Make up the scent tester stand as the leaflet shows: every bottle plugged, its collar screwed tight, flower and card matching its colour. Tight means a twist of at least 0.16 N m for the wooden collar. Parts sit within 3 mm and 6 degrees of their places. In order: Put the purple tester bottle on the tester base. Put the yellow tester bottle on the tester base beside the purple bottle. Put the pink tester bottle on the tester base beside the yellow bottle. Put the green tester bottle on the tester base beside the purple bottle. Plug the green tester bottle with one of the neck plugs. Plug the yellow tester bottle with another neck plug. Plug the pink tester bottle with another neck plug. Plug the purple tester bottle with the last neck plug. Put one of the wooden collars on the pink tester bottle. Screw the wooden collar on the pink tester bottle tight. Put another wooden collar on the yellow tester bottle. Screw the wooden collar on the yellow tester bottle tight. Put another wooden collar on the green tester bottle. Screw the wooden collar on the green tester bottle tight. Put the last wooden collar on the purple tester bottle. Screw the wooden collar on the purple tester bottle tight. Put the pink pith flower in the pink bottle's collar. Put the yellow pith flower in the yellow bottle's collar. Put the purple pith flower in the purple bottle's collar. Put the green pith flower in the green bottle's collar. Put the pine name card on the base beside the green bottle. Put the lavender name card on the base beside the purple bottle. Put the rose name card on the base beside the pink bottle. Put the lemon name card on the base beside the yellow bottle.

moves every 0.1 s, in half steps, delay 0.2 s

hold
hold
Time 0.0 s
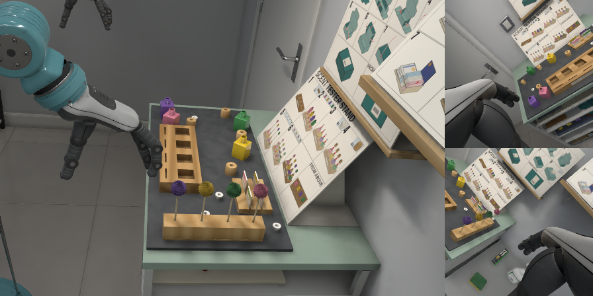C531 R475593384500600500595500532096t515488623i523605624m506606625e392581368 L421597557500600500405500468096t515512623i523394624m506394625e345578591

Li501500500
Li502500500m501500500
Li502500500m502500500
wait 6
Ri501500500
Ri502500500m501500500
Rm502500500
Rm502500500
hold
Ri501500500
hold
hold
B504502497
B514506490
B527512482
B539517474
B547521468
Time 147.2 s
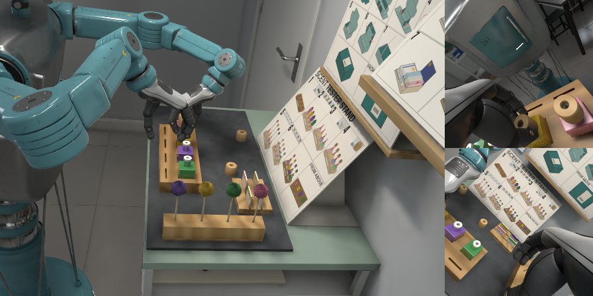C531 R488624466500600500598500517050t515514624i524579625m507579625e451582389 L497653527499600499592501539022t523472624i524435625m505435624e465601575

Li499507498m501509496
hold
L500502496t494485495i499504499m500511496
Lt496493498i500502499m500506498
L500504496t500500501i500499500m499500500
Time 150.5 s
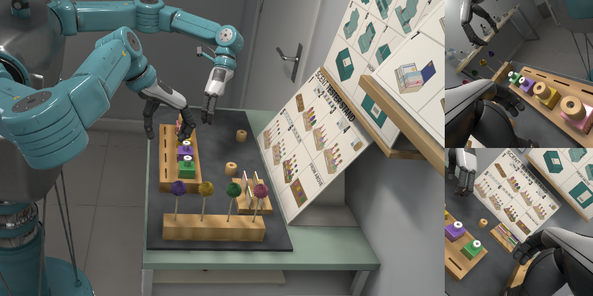C531 R488624466500600500598500517050t515514624i524579625m507579625e451582389 L515646539500600501507499600051t515486624i524420625m507420625e459596595

L547510533499410498500e479466530
L547510533499412498500e484458515
L546512534500412500500
L546512534502412499500
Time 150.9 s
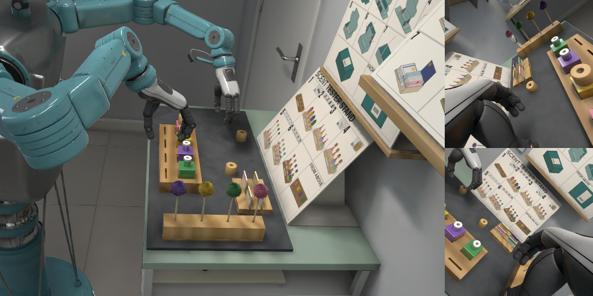C531 R488624466500600500598500517050t515514624i524579625m507579625e451582389 L525648546499600500444500583051t515486624i524420625m507420625e454592605

L546510534501412497500
L545510532501414497500e516478464
L542514529502422499500e520504464
L536524525502434499500
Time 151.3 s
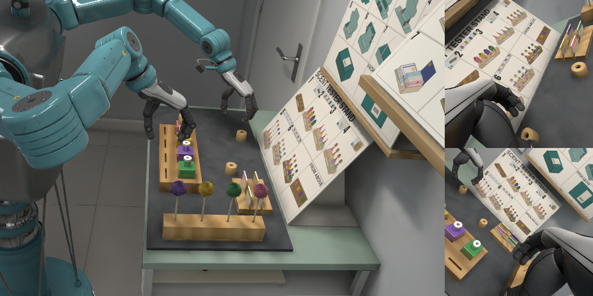C531 R488624466500600500598500517050t515514624i524579625m507579625e451582389 L534651553499600499405499532051t515486624i524420625m507420625e454582601

L524532518503454497500
L512542508504476499500
L504534505
L501518502502498499500
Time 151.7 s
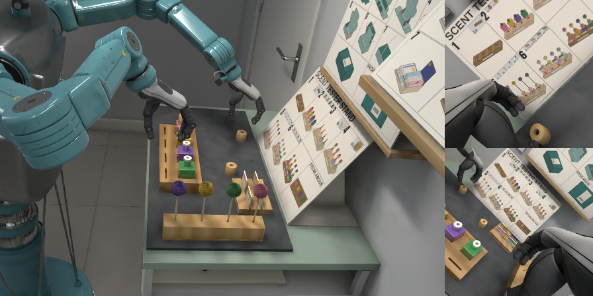C531 R488624466500600500598500517050t515514624i524579625m507579625e451582389 L541656558500600499400500491051t515486624i524420625m507420625e458584594

hold
hold
R503502501
R514512514500498500500i500501500m500501500
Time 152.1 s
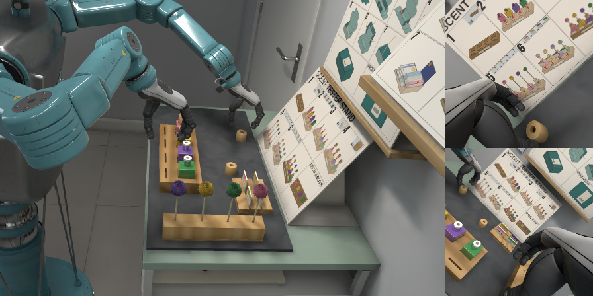C531 R488624466500600500598500517050t515514624i524579625m507579625e451582389 L541660558500600500401500488051t515486624i524420625m507420625e459586593

R529524529
R547538548500496500500
R559548563500494500500
R566556569500494500500
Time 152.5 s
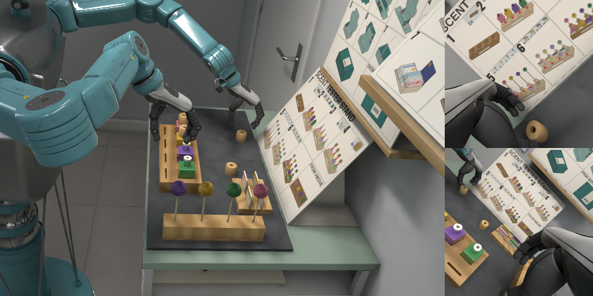C531 R493627470500600500598500518051t515514624i524580625m507580625e454583392 L541660558500600500401500489051t515486624i524420625m507420625e459586593

R569558570502496499500
R569558571502496499500
R569558571501494497500e543526571
R569558571501494497500e538526573
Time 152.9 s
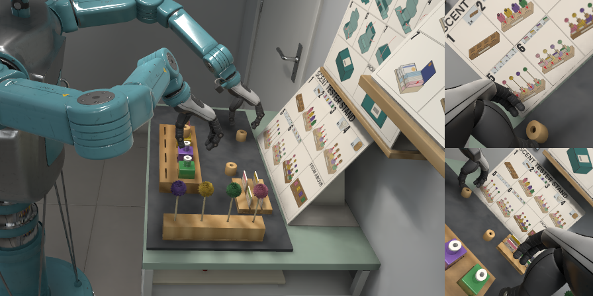C531 R507639484499600500598501522051t515514624i524580625m507580625e466587405 L541660558500600500401500489051t515486624i524420625m507420625e459586593

R569558571501494497500e534528579
R568556568502494499500
R564552565
R551542553501496497500
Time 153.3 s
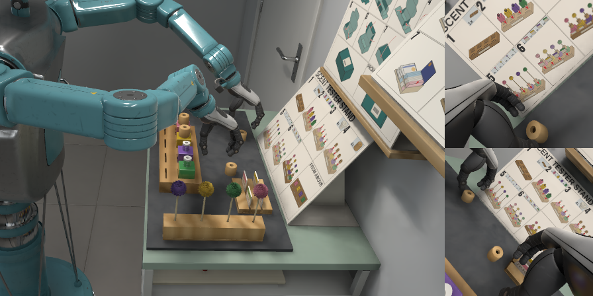C531 R522651499499600499596501526051t515514624i524580625m507580625e475593421 L541660558500600500401500489051t515486624i524420625m507420625e459586593

R536530537
R518514519
R507504506
hold
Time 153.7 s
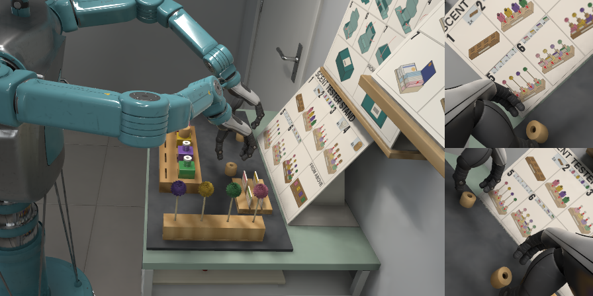C531 R532660509499600499596501529051t515514624i524580625m507580625e479599435 L541660558500600500401500489051t515486624i524420625m507420625e459586593

hold
R499510498t500503500i500498500m500497500
R499522498t500505500i500495500m500495500
R499532498t500505500
R500534500t500504500i500495500m500495500
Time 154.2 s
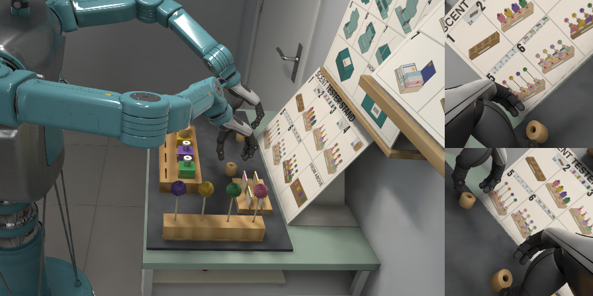C531 R532660509500600500596500529050t515515624i524580625m507580625e479600436 L541660558500600500401500489051t515486624i524420625m507420625e459586593

R500530500t500504500i500496500m500495500
R500524500t500504500i500496500m500495500
Rt500504500i500496500m500495500
Rt500504500i500496500m500495500
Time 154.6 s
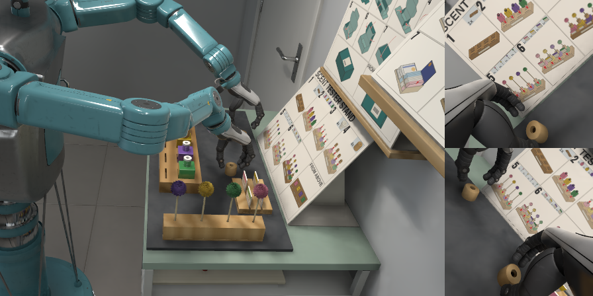C531 R532667509500600500596500528038t515520624i524573625m507573625e479604436 L541660558500600500401500489051t515486624i524420625m507420625e459586593

R500500500t500504500i500496500m500495500
Rt500504500i500496500m500495500
Rt499500500i500496500m499500500
Rt500499500i500496500m500501500
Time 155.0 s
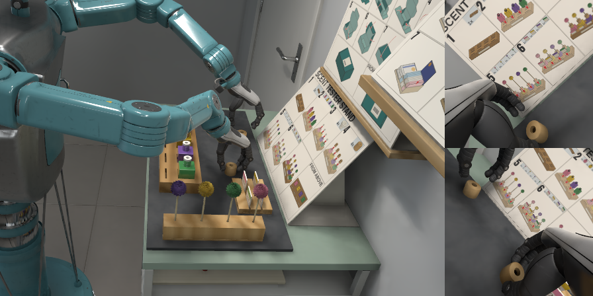C531 R532669509500600500596500529029t515524624i524569625m507567625e479605437 L541660558500600500401500489051t515486624i524420625m507420625e459586593

Rt500504499i500499500m500498499
R499498498t501510498i500499500m500495499
R499480498500498500500i499499499
R497460499500494500500t501509498i499497499e501472491
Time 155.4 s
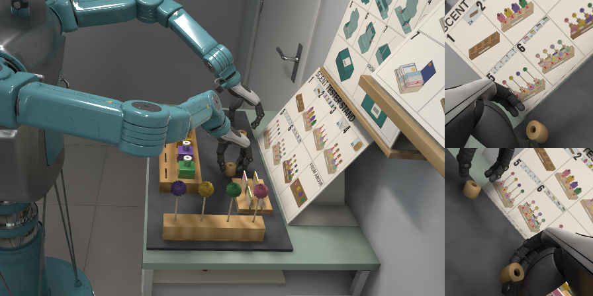C531 R532669509500600500596500528027t515524625i524566625m506567625e479605437 L541660558500600500401500489051t515486624i524420625m507420625e459586593

R494450496500480500500t501509498i499496499m500495498
R488454492501464502500
R480466487499442503500t500509498m500494498
R474476484497426503500m500495498
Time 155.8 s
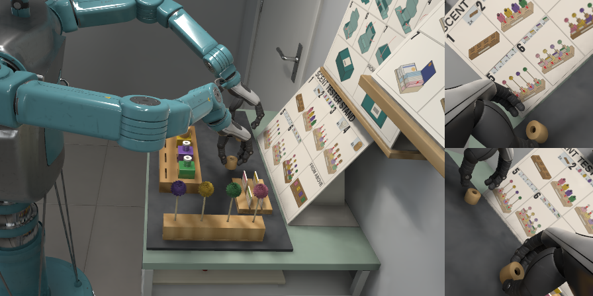C531 R531662509500600500594500535025t516527624i524567625m506566626e479600434 L541660558500600500401500489051t515486624i524420625m507420625e459586593

R472482483497418503500t500510498i500495499m500494498
R472482483499414503500t500512497i499494498
R471484481499412503500m500493497
R471484481497414503500
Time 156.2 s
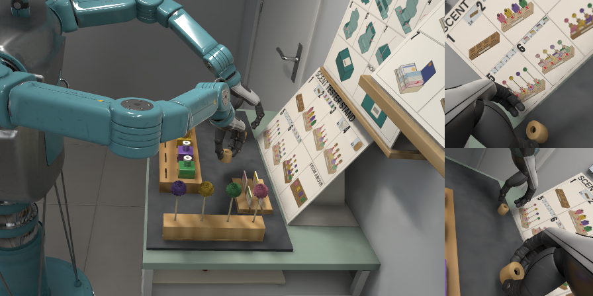C531 R526656506499600498565502576025t516526624i524567625m506566625e477599425 L541660558500600500401500489051t515486624i524420625m507420625e459586593

R471484481496414501500
R469484482496412501500e507506528
R467484483496412501500e510498537
R467482483496412501500e511494543
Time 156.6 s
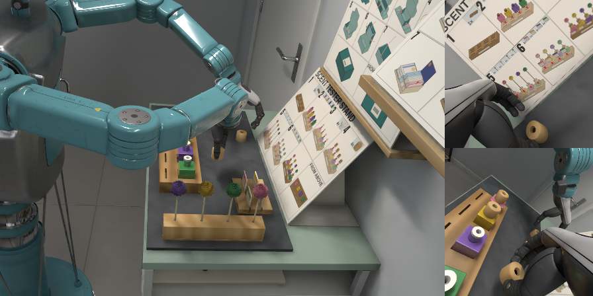C531 R520652502501600496507504600024t515526624i523566625m507565625e476603424 L541660558500600500401500489051t515486624i524420625m507420625e459586593

R467482483496412500500e510494548
R469482482496414500500e509490550
R468484480495414498500e508488546
R468484480495412498500e504486542
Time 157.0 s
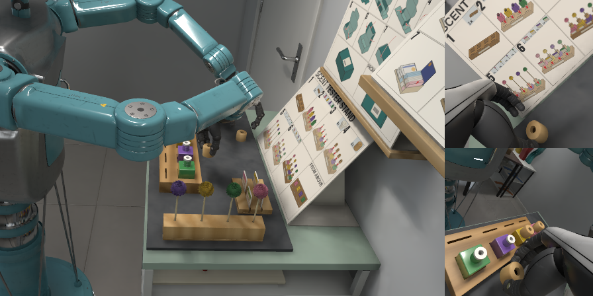C531 R513648498505600495446507584024t515526624i523566625m507565625e478602432 L541660558500600500401500489051t515486624i524420625m507420625e459586593

R468484480497412497500e503484535
R468484480497414497500e501476525
R468484480497416497500e501456519
R471484481497422497500e496440510
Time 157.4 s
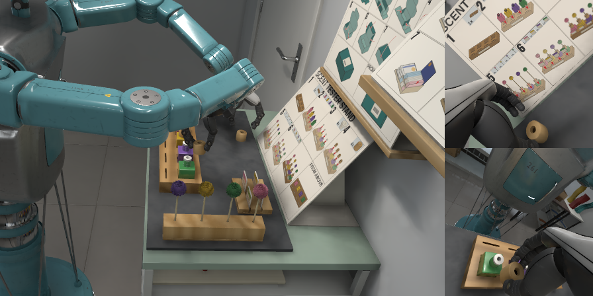C531 R507645494510600498407510534024t515526624i523566625m507565625e479599439 L541660558500600500401500489051t515486624i524420625m507420625e459586593

R476490484497436499500e495444509
R482500488499450498500e494464502
R491518493500470500500
R497526497500486500500
